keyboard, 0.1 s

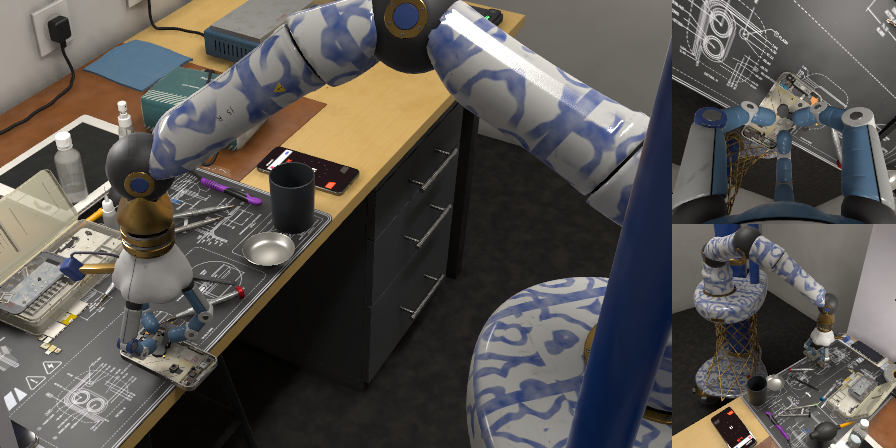R -215 796 776, -4 100 -5, 43 6 90, 22, tips 0 -19 132, 16 10 132, -16 10 132. Camera 822, 0 62 79, 100 0 0

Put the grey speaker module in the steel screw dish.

> f5
